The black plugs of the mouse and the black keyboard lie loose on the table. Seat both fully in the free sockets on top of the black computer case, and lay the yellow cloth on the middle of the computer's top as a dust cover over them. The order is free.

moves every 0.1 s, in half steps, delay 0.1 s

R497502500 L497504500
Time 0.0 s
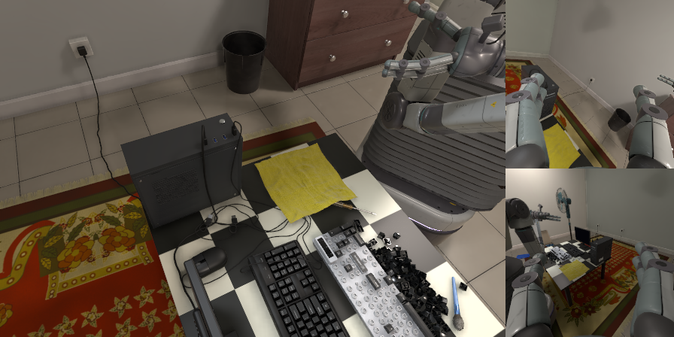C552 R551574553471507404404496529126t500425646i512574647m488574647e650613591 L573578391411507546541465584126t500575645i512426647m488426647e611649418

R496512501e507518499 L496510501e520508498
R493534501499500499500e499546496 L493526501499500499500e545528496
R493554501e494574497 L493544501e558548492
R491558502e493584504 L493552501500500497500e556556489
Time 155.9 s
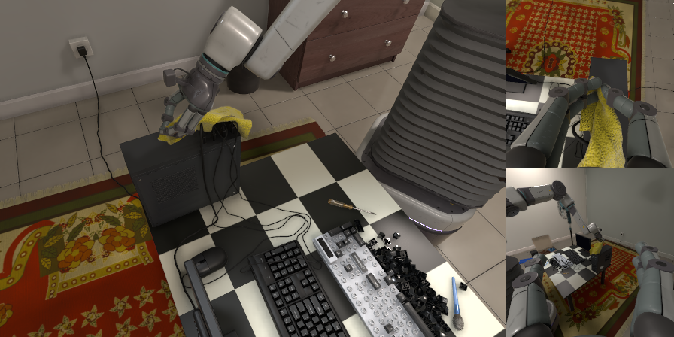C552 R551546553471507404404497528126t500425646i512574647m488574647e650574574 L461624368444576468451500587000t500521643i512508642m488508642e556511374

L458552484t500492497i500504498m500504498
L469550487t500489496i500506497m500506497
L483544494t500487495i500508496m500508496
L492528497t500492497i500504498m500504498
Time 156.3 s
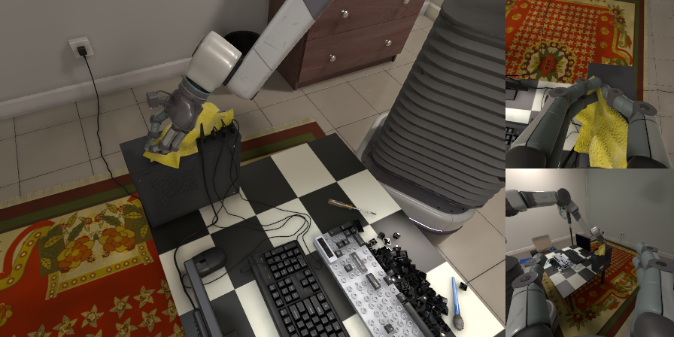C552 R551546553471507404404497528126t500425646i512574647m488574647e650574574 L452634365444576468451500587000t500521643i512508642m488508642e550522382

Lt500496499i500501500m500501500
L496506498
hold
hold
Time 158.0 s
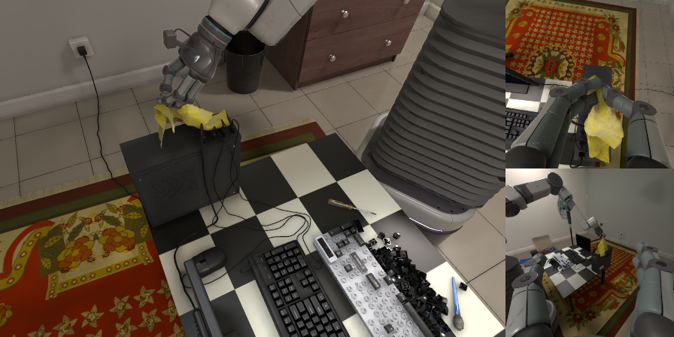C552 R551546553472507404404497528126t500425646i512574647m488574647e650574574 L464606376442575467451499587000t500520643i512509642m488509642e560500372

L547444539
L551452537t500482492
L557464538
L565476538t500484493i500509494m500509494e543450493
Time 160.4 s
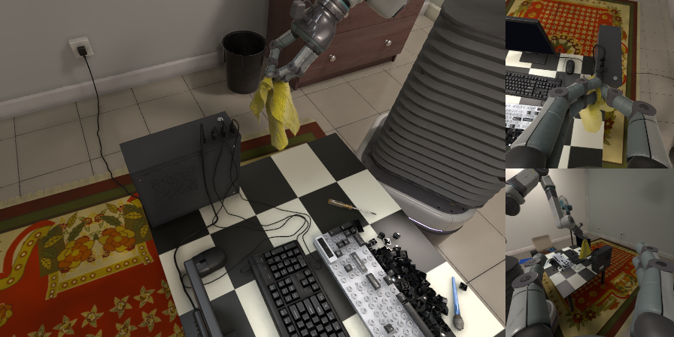C552 R551546553472507404404497528126t500425646i512574647m488574647e649574574 L516601389442574467450500587000t500520643i512508643m488508643e580480364

hold
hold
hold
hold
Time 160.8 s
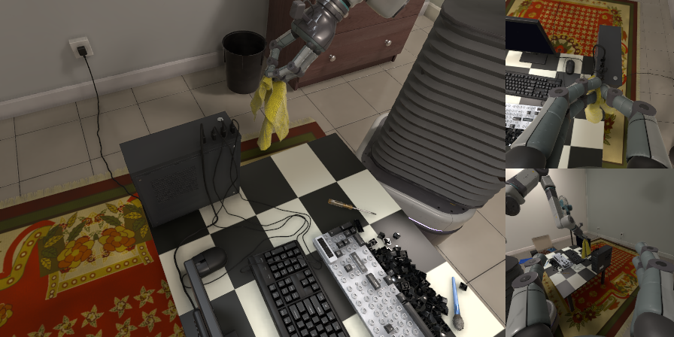C552 R551546553472507404404497528126t500425646i512574647m488574647e649574574 L516601389442574467450500587000t500520643i512508643m488508643e580480364

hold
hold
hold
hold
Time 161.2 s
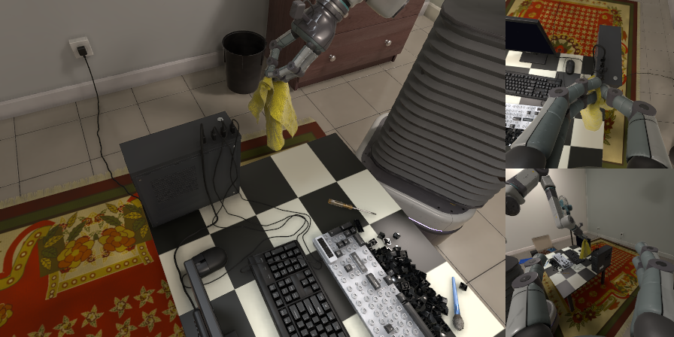C552 R551546553472507404404497528126t500425646i512574647m488574647e649574574 L516601389442574467450500587000t500520643i512508643m488508643e580480364

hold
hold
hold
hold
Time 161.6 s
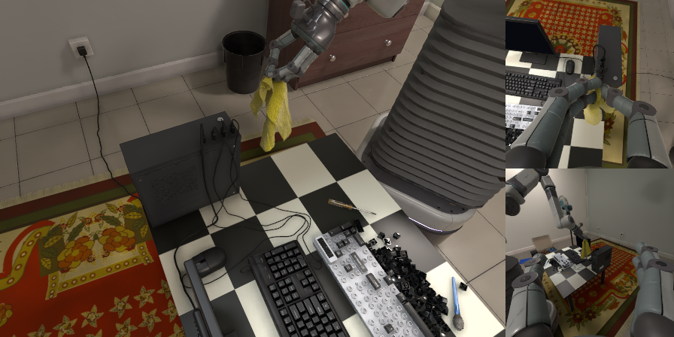C552 R551546553472507404404497528126t500425646i512574647m488574647e649574574 L516601389442574467450500587000t500520643i512508643m488508643e580480364

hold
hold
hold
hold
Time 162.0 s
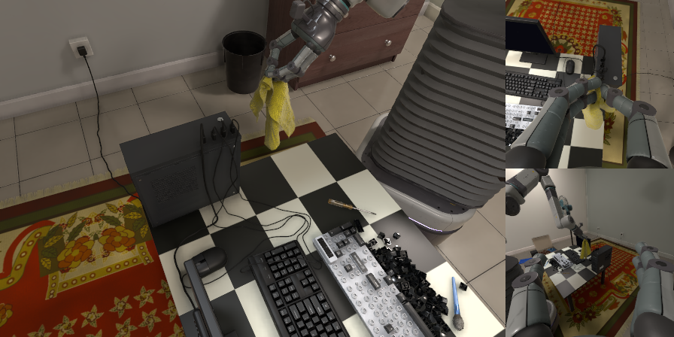C552 R551546553472507404404497528126t500425646i512574647m488574647e649574574 L516601389442574467450500587000t500520643i512508643m488508643e580480364

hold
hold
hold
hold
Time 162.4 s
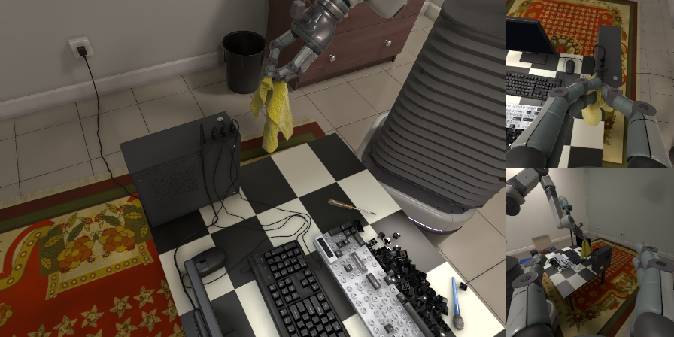C552 R551546553472507404404497528126t500425646i512574647m488574647e649574574 L516601389442574467450500587000t500520643i512508643m488508643e580480364

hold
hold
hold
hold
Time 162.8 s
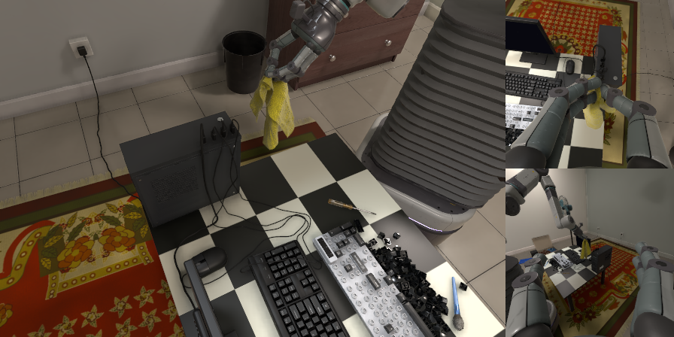C552 R551546553472507404404497528126t500425646i512574647m488574647e649574574 L516601389442574467450500587000t500520643i512508643m488508643e580480364

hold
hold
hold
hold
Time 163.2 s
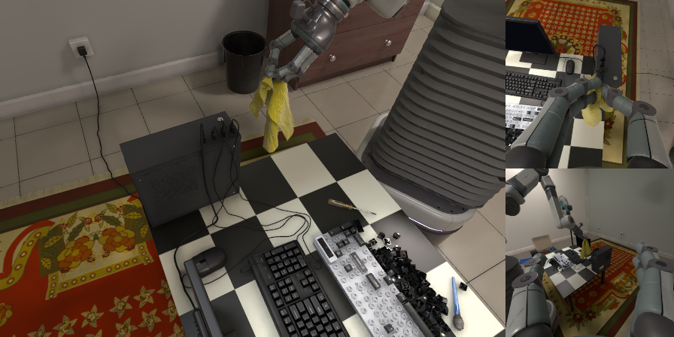C552 R551546553472507404404497528126t500425646i512574647m488574647e649574574 L516601389442574467450500587000t500520643i512508643m488508643e580480364

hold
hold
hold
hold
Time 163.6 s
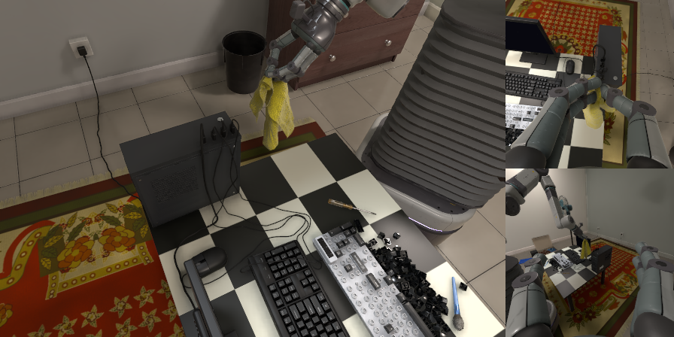C552 R551546553472507404404497528126t500425646i512574647m488574647e649574574 L516601389442574467450500587000t500520643i512508643m488508643e580480364

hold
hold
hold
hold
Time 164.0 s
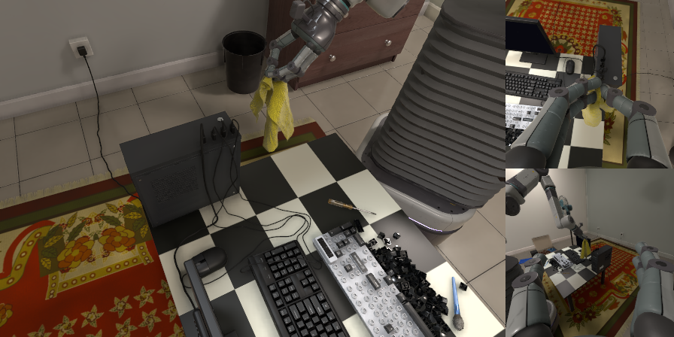C552 R551546553472507404404497528126t500425646i512574647m488574647e649574574 L516601389442574467450500587000t500520643i512508643m488508643e580480364

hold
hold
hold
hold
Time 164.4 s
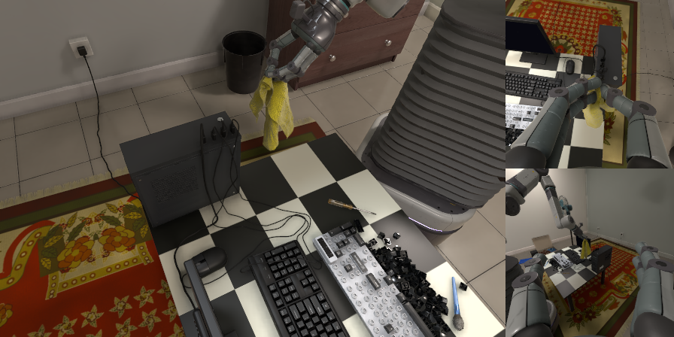C552 R551546553472507404404497528126t500425646i512574647m488574647e649574574 L516601389442574467450500587000t500520643i512508643m488508643e580480364

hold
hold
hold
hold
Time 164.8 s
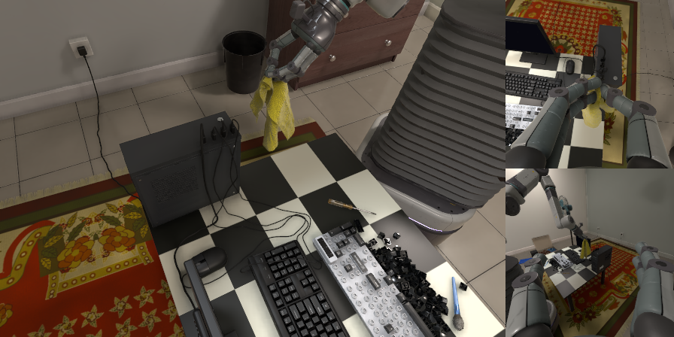C552 R551546553472507404404497528126t500425646i512574647m488574647e649574574 L516601389442574467450500587000t500520643i512508643m488508643e580480364

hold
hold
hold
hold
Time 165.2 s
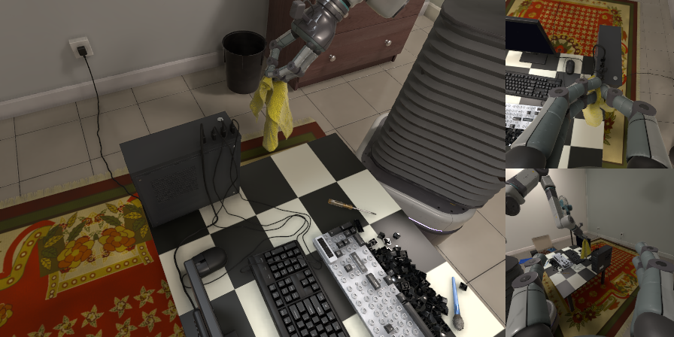C552 R551546553472507404404497528126t500425646i512574647m488574647e649574574 L516601389442574467450500587000t500520643i512508643m488508643e580480364

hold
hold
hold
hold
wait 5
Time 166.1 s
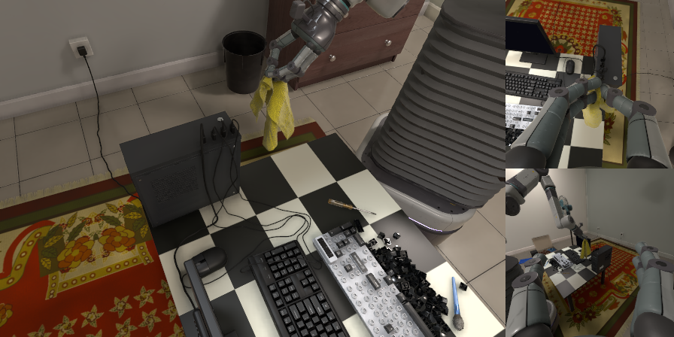C552 R551546553472507404404497528126t500425646i512574647m488574647e649574574 L516601389442574467450500587000t500520643i512508643m488508643e580480364

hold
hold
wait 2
L475508491
L455514481
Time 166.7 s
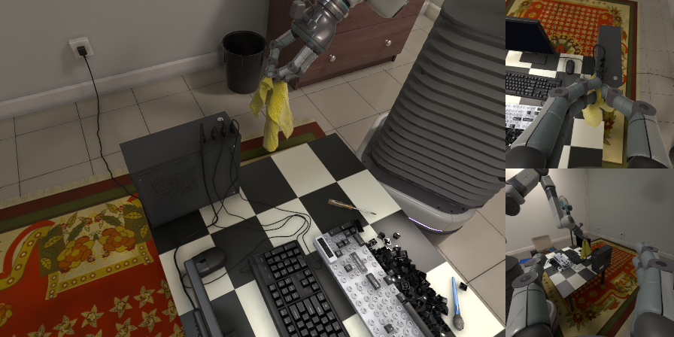C552 R551546553472507404404497528126t500425646i512574647m488574647e649574574 L516601389442574467450500587000t500520643i512508643m488508643e580480364

L446516480e494510497
L446516477499500499500e494510497
L444516478
L444516478
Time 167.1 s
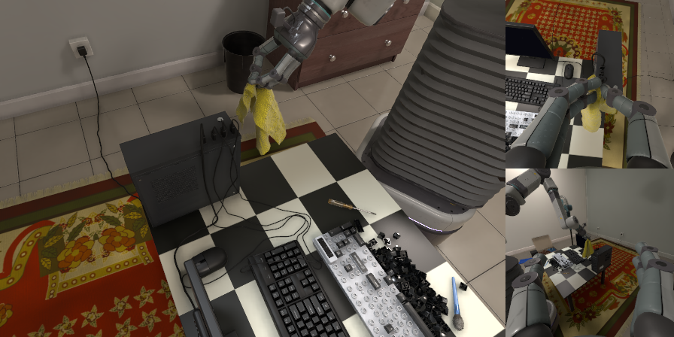C552 R551546553472507404404497528126t500425646i512574647m488574647e649574574 L506603385442575467450500587000t500520643i512508643m488508643e577484363

L447518478
L446518477501502499500
L446520477
L449522477500500497500
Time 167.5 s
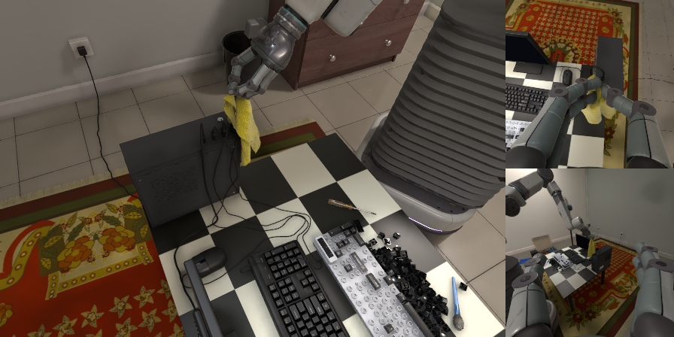C552 R551546553471507404404497528126t500425646i512574647m488574647e649574574 L495606380442575467451500587000t500520643i512508643m488508643e573489363

L449524477500500497500
L447524478
L447526475501500499500e490522495
L447526478501500499500
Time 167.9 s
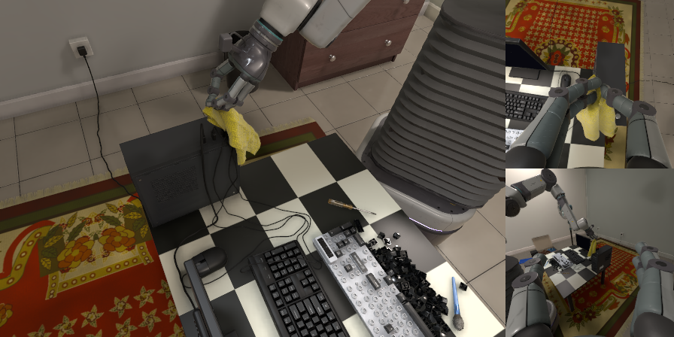C552 R551546553471507404404497528126t500425646i512574647m488574647e649574574 L485610375444576468451501587000t500520643i512508643m488508643e569494364

L450530481
L450534484
L450536484
L451536485
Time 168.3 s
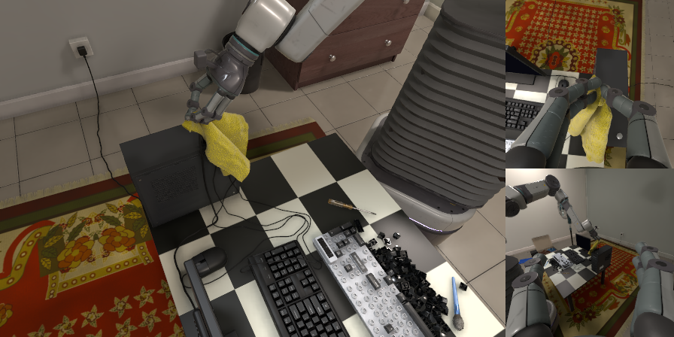C552 R551546553471507404404497528126t500425646i512574647m488574647e650574574 L474615371444577468451501587000t500520643i512508643m488508643e565502364

L454538485
L454540485
L454542485
L454544488
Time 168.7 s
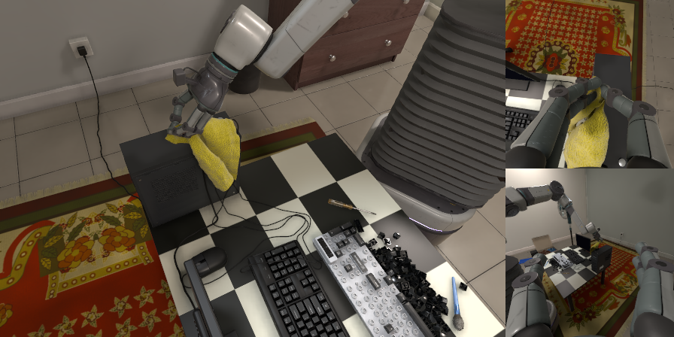C552 R551546553472507404404497528126t500425646i512574647m488574647e650574574 L465623368444577468451501587000t500520643i512508643m488508643e559511368

L458546490
L463548493t500494497i500503498m500503498
L473548495t500495498i500503499m500503499
L483544499t500497499i500501500m500501500
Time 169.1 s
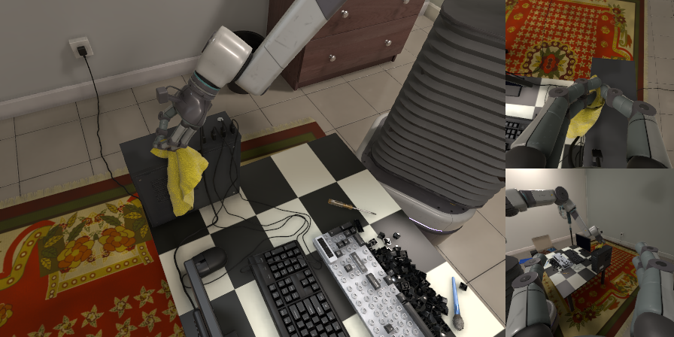C552 R551546553471507404404497528126t500425646i512574647m488574647e650574574 L457632366444576468451501587000t500520643i512508643m488508642e553519376

L490528498
L494514500t500496499i500501499
L496506498
hold
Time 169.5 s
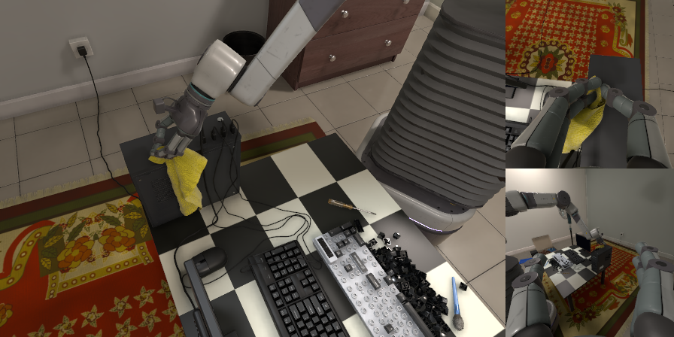C552 R551546553472507404404497528126t500425646i512574647m488574647e650574574 L455637366444576468451500587000t500521643i512508643m488508643e551524379

hold
hold
hold
hold
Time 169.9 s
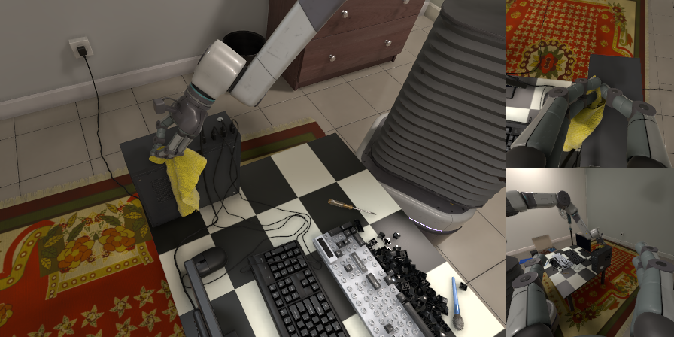C552 R551546553472507404404497528126t500425646i512574647m488574647e650574574 L455637366444576468451500587000t500520643i512508643m488508643e551524379

hold
hold
hold
hold
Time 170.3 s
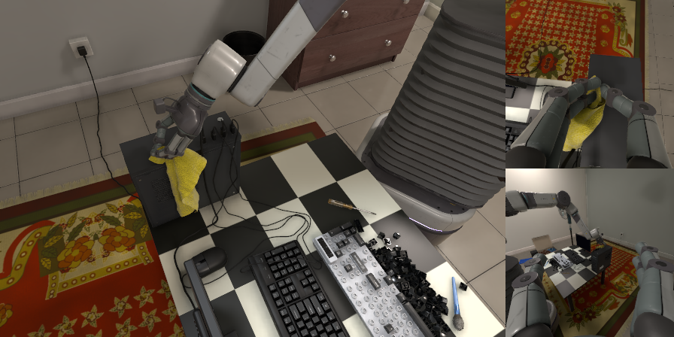C552 R551546553472507404404497528126t500425646i512574647m488574647e650574574 L455637366444576468451500587000t500520643i512508643m488508643e551524379

hold
hold
L493480495499500501500e517472471
L490456493498500504500
L489444491497502506500
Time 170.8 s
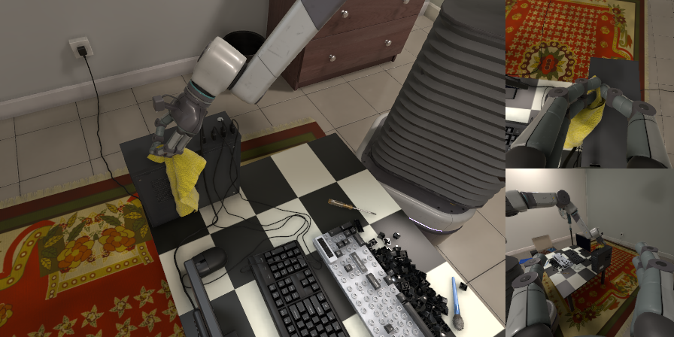C552 R551546553472507404404497528126t500425646i512574647m488574647e650574574 L455634365443576468451500587000t500520643i512508643m488508643e552523378

L488440490495502507500
L485438490495500507500
L482438489497500508500m500502499
L481438491495502510500e530464464
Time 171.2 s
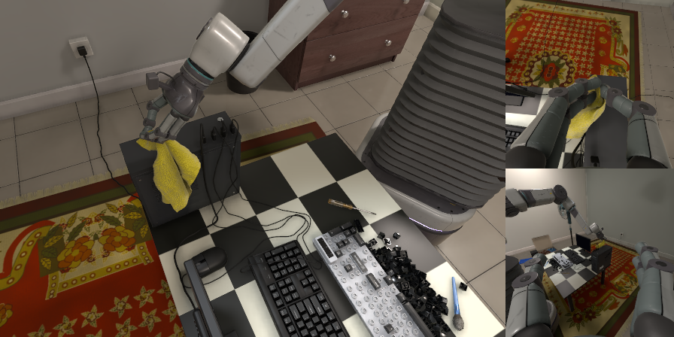C552 R551546553472507404404497528126t500425646i512574647m488574647e650574574 L453619363439572466452500588000t500520643i512508643m488508643e556516372

L481440491494502508500e530466467
L476440489494502508500
L472442490495502510500
L471442492495502510500
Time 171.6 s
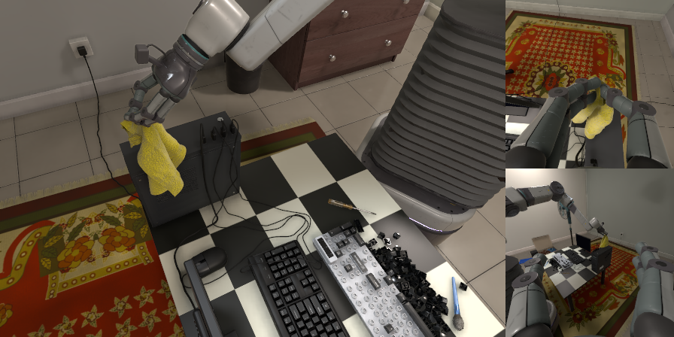C552 R551546553472507404404497528126t500425646i512574647m488574647e650574574 L449605361434566465453500588000t500520643i512507643m488508643e560510368

L469444490495502510500
L463442493495502510500
L459446494494502508500
L455452498
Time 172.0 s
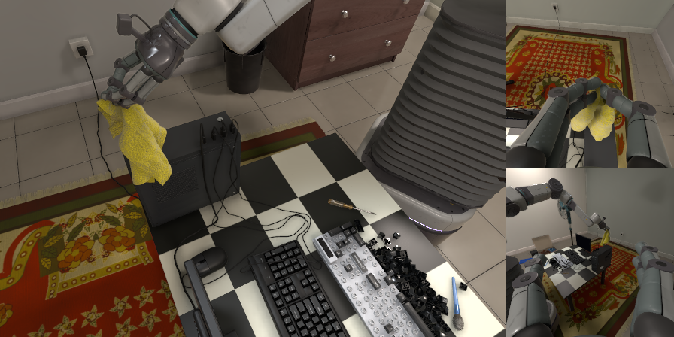C552 R551546553472507404404497528126t500425646i512574647m488574647e650574574 L443592360428560464455499589000t500520643i512507643m488508643e561506367

L450458500497500503500
L452466501
L459476500
L473490500e503490503
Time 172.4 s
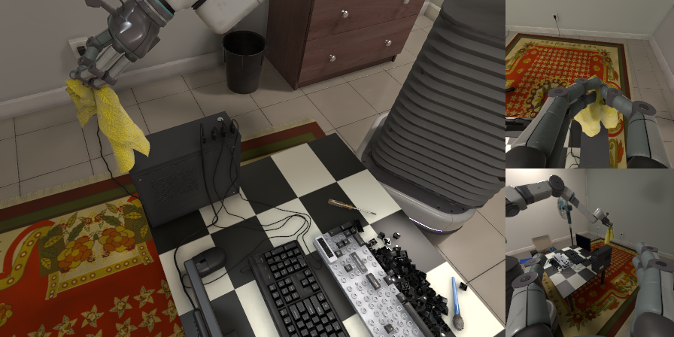C552 R551546553472507404404497528126t500425646i512574647m488574647e650574574 L434583360427558463455500589000t500520643i512507643m488508643e558503374

Le510490490
hold
hold
L494504500
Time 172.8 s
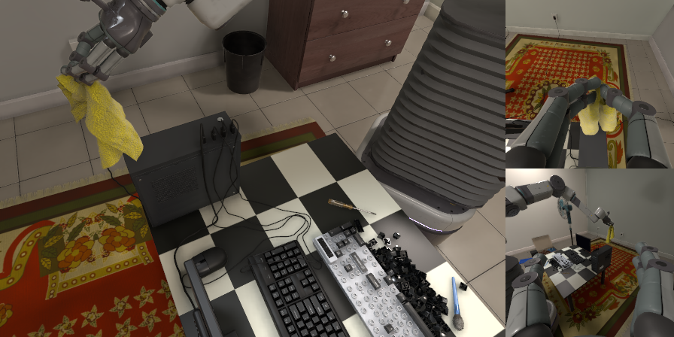C552 R551546553472507404404497528126t500425646i512574647m488574647e650574574 L433581360427558463455500589000t500520643i512507643m488508643e557504375

hold
hold
hold
hold
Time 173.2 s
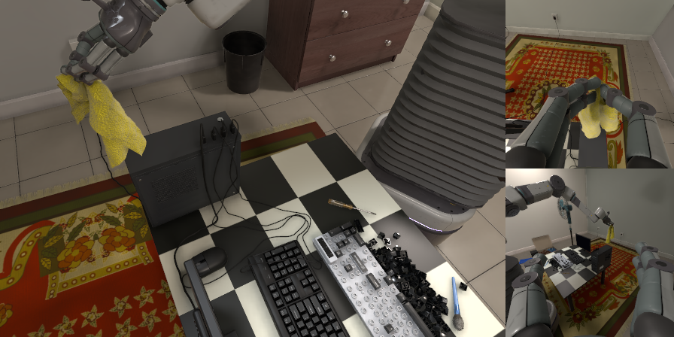C552 R551546553472507404404497528126t500425646i512574647m488574647e650574574 L433581360427558463455500589000t500520643i512507643m488508643e557504376

hold
hold
hold
hold
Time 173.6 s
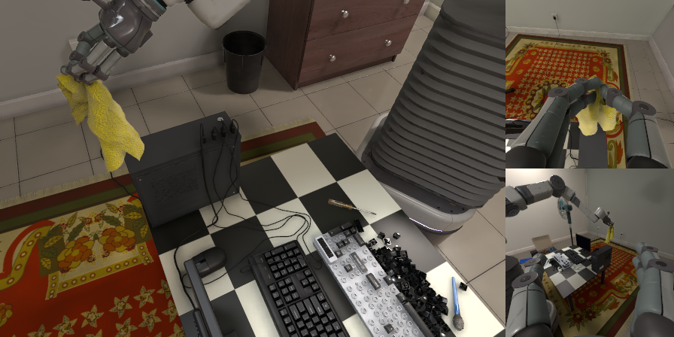C552 R551546553472507404404497528126t500425646i512574647m488574647e650574574 L433581360427558463455500589000t500520643i512507643m488508643e557504376

hold
hold
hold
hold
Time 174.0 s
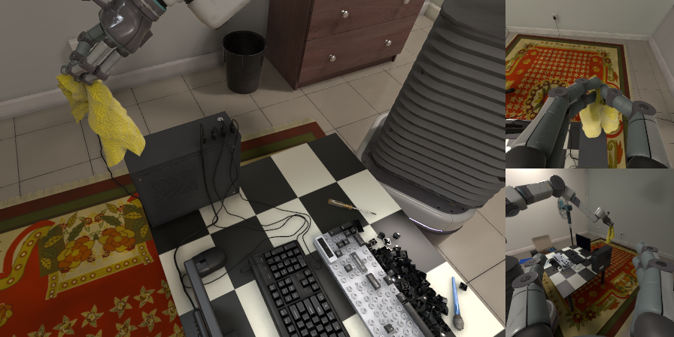C552 R551546553472507404404497528126t500425646i512574647m488574647e650574574 L433581360427558463455500589000t500520643i512507643m488508643e557504376

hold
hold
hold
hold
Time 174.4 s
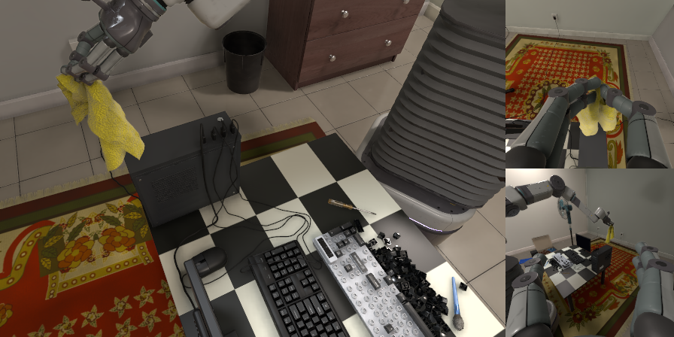C552 R551546553472507404404497528126t500425646i512574647m488574647e650574574 L433581360427558463455500589000t500520643i512507643m488508643e557504376

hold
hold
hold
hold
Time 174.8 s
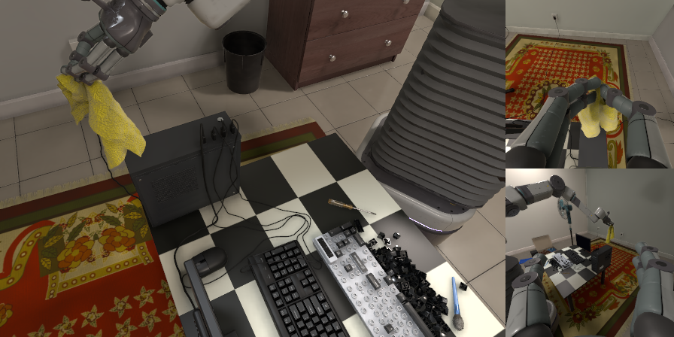C552 R551546553472507404404497528126t500425646i512574647m488574647e650574574 L433581360427558463455500589000t500520643i512507643m488508643e557504376

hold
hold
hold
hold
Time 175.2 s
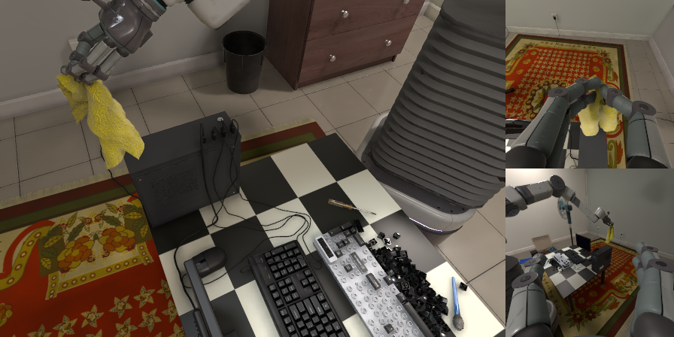C552 R551546553472507404404497528126t500425646i512574647m488574647e650574574 L433581360427558463455500589000t500520643i512507643m488508643e557504376

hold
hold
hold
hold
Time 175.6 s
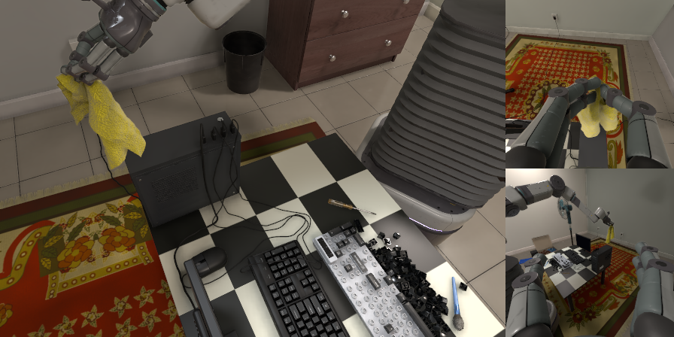C552 R551546553472507404404497528126t500425646i512574647m488574647e650574574 L433581360427558463455500589000t500520643i512507643m488508643e557504376

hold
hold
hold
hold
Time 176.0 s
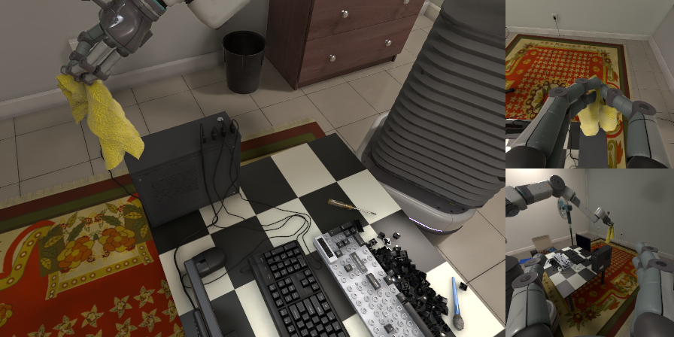C552 R551546553472507404404497528126t500425646i512574647m488574647e650574574 L433581360427558463455500589000t500520643i512507643m488508643e557504376

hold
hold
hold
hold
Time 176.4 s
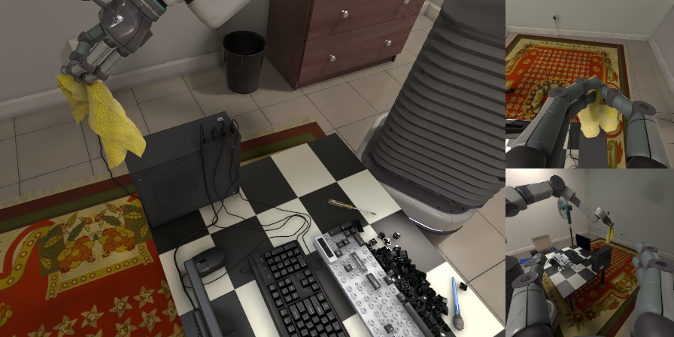C552 R551546553472507404404497528126t500425646i512574647m488574647e650574574 L433581360427558463455500589000t500520643i512507643m488508643e557504376

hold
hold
L501524504
L508542509501502501500
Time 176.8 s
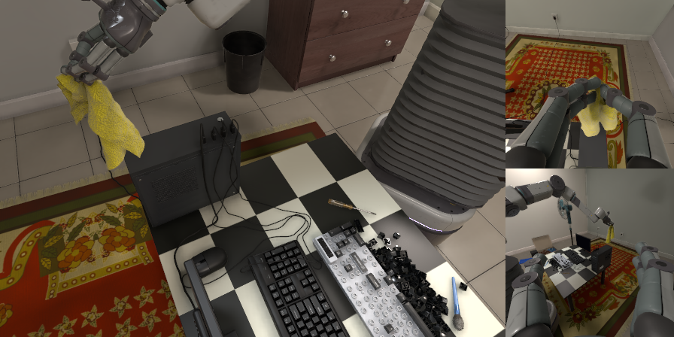C552 R551546553472507404404497528126t500425646i512574647m488574647e650574574 L433582360427558463455500589000t500520643i512507643m488508643e557504376

L514552512
L515548513
L522540518
L529534520
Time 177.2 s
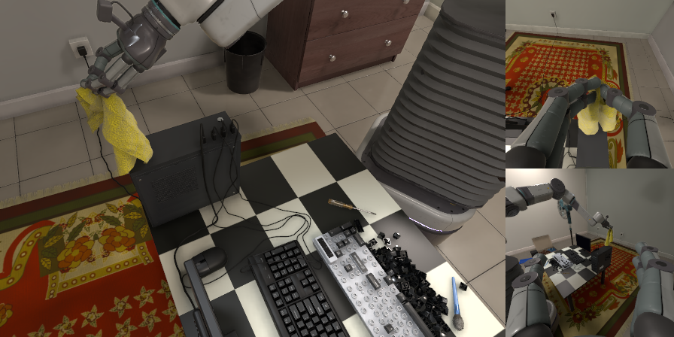C552 R551546553472507404404497528126t500425646i512574647m488574647e650574574 L437591363426557464456500590000t500520643i512507643m488508643e557507373

L533528521
L536526518
L537524520
L537524520
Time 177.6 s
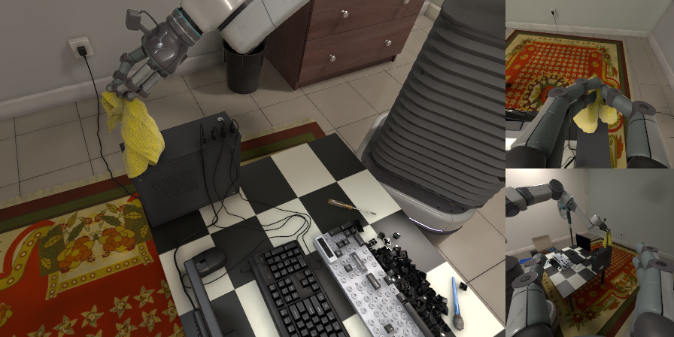C552 R551546553472507404404497528126t500425646i512574647m488574647e650574574 L445596367426557464456500590000t500520643i512507643m488508643e560508368

L538524517
L538526517e524498470
L539526516
L536526516
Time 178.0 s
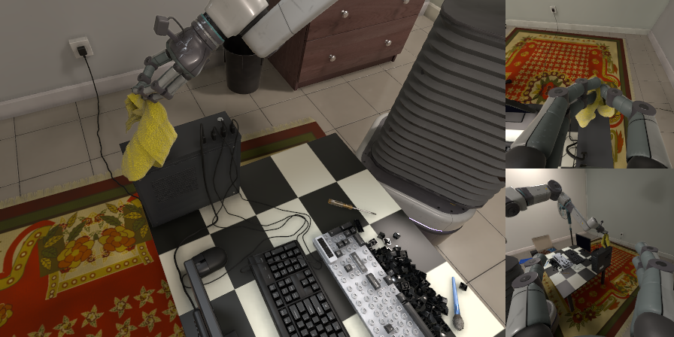C552 R551546553472507404404497528126t500425646i512574647m488574647e650574574 L454600371426557464456499590000t500520643i512507643m488508643e564508363

L538526517
L539526516
L539526513
L538526511
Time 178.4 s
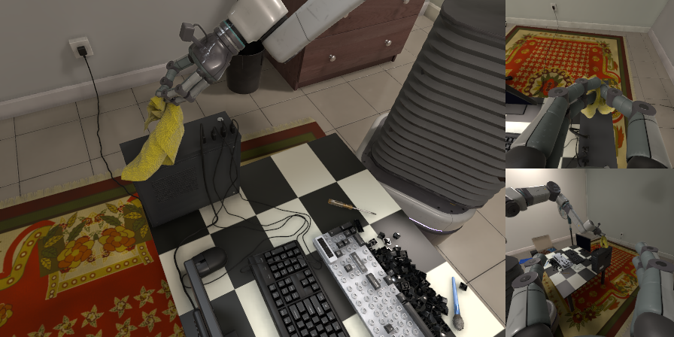C552 R551546553472507404404497528126t500425646i512574647m488574647e649574574 L464604374426557464456499590000t500520643i512507643m488508643e566509359

L538528511500500497500
L538528511502500496500
L538528511502500496500
L536528510502500496500
